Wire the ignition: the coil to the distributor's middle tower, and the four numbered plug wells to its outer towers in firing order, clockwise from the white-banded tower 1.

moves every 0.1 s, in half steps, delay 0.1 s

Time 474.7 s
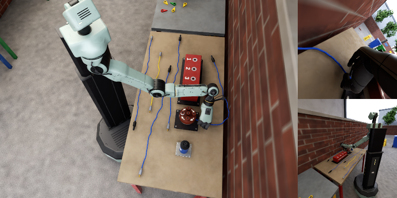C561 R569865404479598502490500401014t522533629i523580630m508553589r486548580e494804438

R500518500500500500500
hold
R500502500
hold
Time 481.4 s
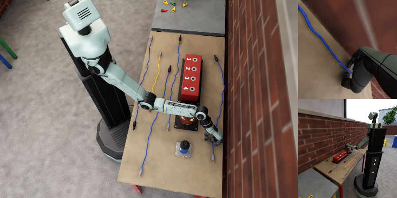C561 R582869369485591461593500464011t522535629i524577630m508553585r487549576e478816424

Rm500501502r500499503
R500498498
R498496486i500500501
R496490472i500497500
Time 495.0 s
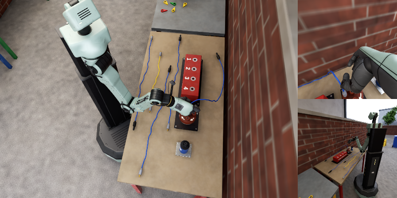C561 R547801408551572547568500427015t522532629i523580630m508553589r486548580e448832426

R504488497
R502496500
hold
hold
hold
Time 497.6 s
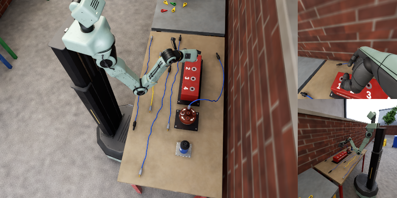C561 R549799507510572569599500486015t522532629i523580630m508553589r486548580e464831460

B500500560
B500500557
B500500553
B500500549
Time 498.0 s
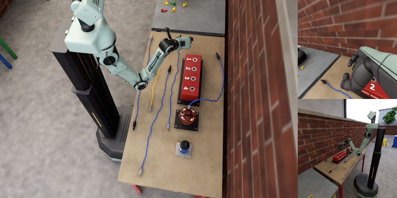C561 R538799533497572569600500504015t522532629i523580630m508553589r486548580e463831470

B500500543
B500500538
B500500532
B500500527
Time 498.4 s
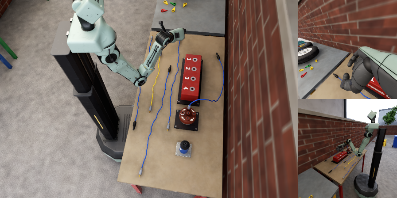C561 R527799550488572568598500518015t522532629i523580630m508553589r486548580e461831478

B500500520
R502500498 B500500514
B500500507
B500500506
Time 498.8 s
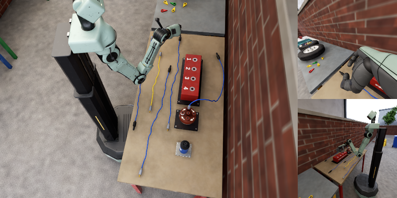C561 R521799557484572567597500524015t522532629i523580630m508553589r486548580e460831481

B501500515
B501500530
R498500502 B502500542
B502500547
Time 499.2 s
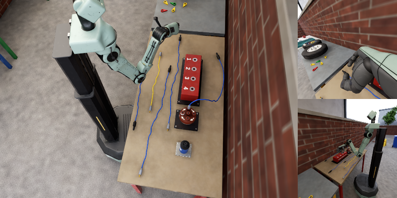C561 R516798562480572567596500529015t522532629i523580630m508553589r486548580e459831484

B502500545
B502500537
B501500524
hold
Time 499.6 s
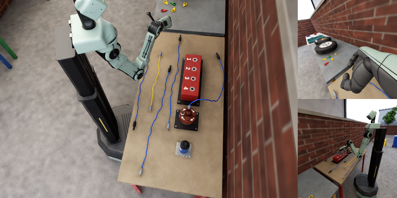C561 R502799576471572563591500541015t522532629i523580630m508553589r486548580e456831490

R502498498
R502498498
hold
hold
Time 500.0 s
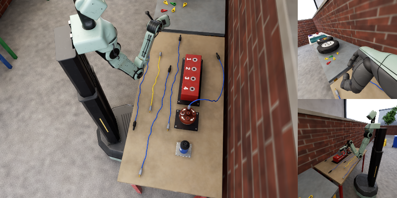C561 R500798578470572563590500543015t522532629i523580630m508553589r486548580e456831491

hold
R519500491
R542502484498502498500
R563510475493504497500
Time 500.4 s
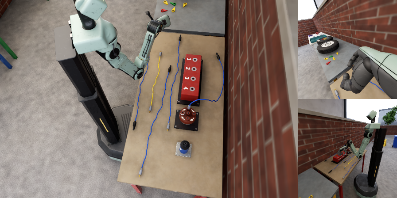C561 R502798577470572563590500543015t522532629i523580630m508553589r486548580e457830491

R577520470490506498500
R586526467488506498500
R588526467487508496500
R588528465487508494500
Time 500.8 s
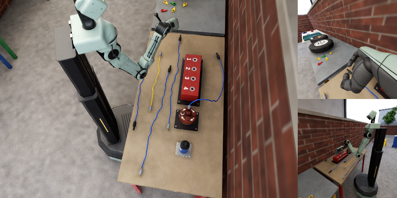C561 R516802572473576559592501540015t522532629i523580630m508553589r486548580e464828490

R590530464487508494500
R590532466487508494500
R588532467487508496500
R588532467487508496500
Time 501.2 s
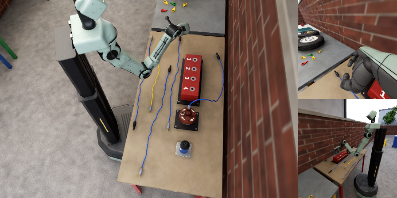C561 R538809563479583552594501535015t522532629i523580630m508553589r486548580e471826489

R588534467487508494500
R588534467487508494500
R588534467487508494500
R588534467487508494500
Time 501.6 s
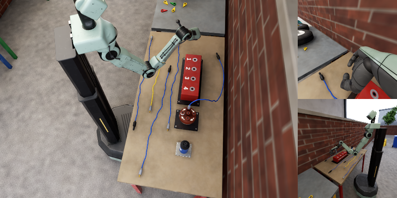C561 R558817555484588545595502530015t522532629i523580630m508553589r486548580e479822488

R586536467489508494500
R586536467489508494500
R586538467487508494500
R586538469487508494500
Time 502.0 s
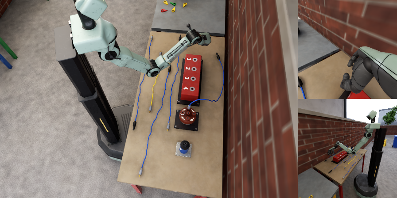C561 R578825547489592538597501525015t522532629i523580630m508553589r486548580e486817487

R586540469487508494500
R586540469487508492500
R584542469487508492500
R582544470487510494500
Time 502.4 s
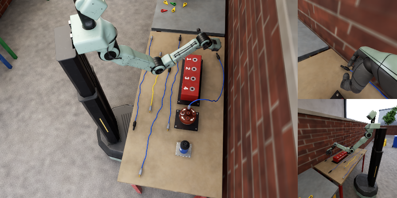C561 R597834540494596529598501520015t522532629i523580630m508553589r486548580e495810487

R580544470489508494500
R571544475489506494500
R560542479491506493500
R541536488493506495500
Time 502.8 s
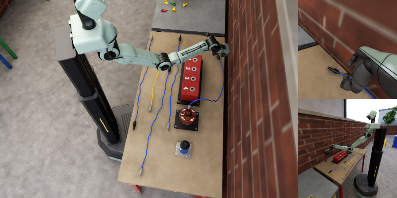C561 R614844533497598520599500515015t522532629i523580630m508553589r486548580e505800487

R523528493
R510516499
R504506499
R500502502
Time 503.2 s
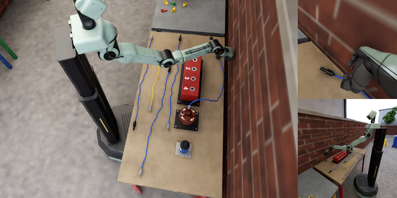C561 R621850530499598518599499513015t522532629i523580630m508553589r486548580e509794488

hold
hold
hold
R500500500
R500508500e500510498
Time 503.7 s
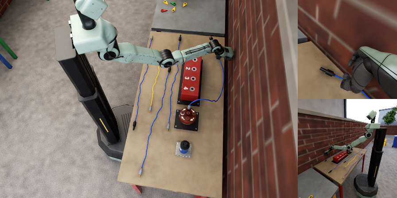C561 R621851531500598517599498513015t522532629i523580630m508553589r486548580e509794488

R500522500e500526498
R500536500e500536498
R500534500e500534498
R500522500e500524500
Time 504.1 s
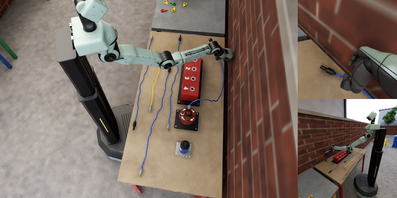C561 R621856531500598518599498513015t522532629i523580630m508553589r486548580e509799488

R500506500
hold
hold
hold
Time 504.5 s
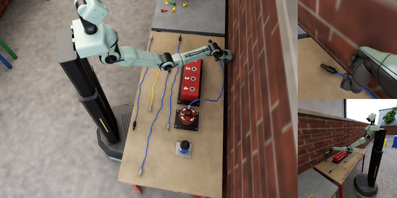C561 R621858531500598518599498513015t522532629i523580630m508553589r486548580e509802488

hold
R496506515504498499500
R493514531506496501500
R490524542508494501500
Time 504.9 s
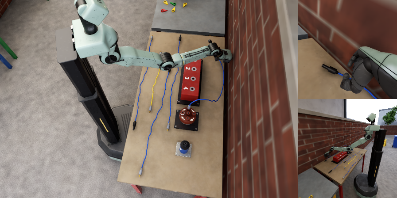C561 R620859533500598519599498514015t522532629i523580630m508553589r486548580e509802488

R490530544510492501500
R489538538510494501500
R494538529
R496530517
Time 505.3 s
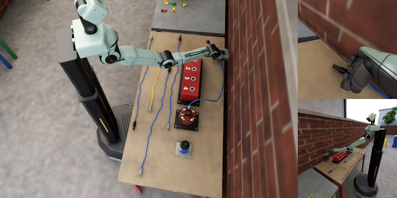C561 R618866542498597525598497518015t522532629i523580630m508553589r486548580e510800491

R499516506
R500508500
hold
hold
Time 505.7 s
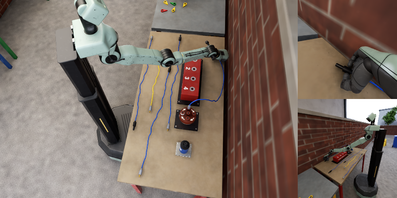C561 R618869543498597526598497518015t523532628i523580630m508553589r486548580e511798492

R500502500
Rt499501500i500498500
Rt500505500i501495500
hold
Ri501495500
R500502500i500495500
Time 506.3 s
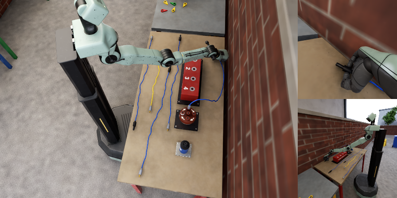C561 R618870543498597526598497518010t523536628i524576630m508553589r486548580e511798492

Rt499499500i500495500
Rt501508496i502490495m500500499r500500498
Rt502521489i504480487m500499496r500500496
R500500500t503527486i505477484
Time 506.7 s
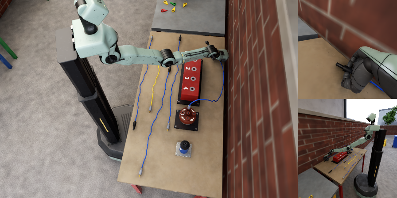C561 R618870543498597526598497518007t523536628i524572631m508553589r486548579e511798492

R500488500t502521489i503481488m500500496r500500496
R500474500t503519492i501482491m500500496r500500497
R499460494496498499500t503514495i501486494m500500496r500500497
R500448488491498495500t503513495m500500496r500501497
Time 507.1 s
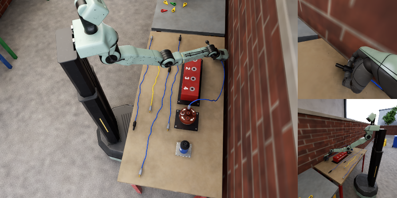C561 R618867543498597526598497518004t521539627i527571629m508552584r486548574e510799492

R499446482480496491500t505515493i499485492m500500496r500501497
R495452479472492488500t505519491i504482490m500500496r500501497
R492454475469492484500t504522488i504479487m500500497r500501497
R490460473467492485500t504525486i505476485m500501497
